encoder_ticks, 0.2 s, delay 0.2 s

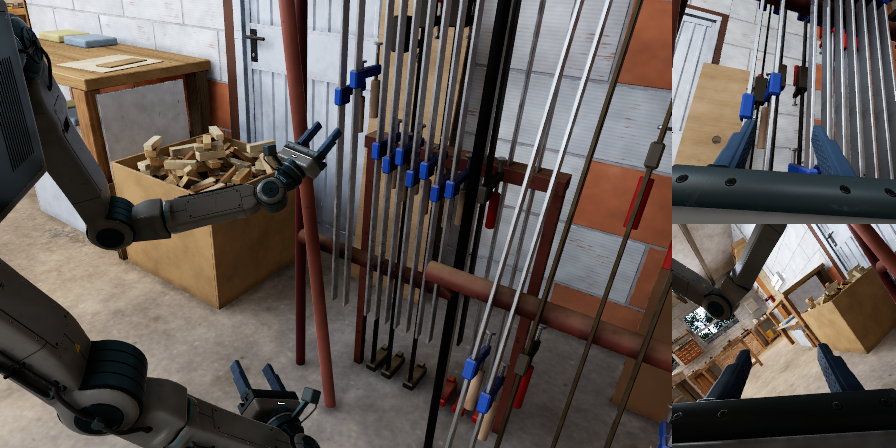R joints 27 -7 22 81 -104 83, 462 48 686, -33 93 15, 76 36 -54, 70. L joints 11 16 90 61 39 -59, 665 449 1048, 67 45 59, 55 -83 1, 60. Torso joints 760. Camera 471 -714 1406, 17 87 -46, 98 -17 3
2352,1967,2301,2974,867,2994,70,2175,2225,3074,2739,2497,1376,60,760

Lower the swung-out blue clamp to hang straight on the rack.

done
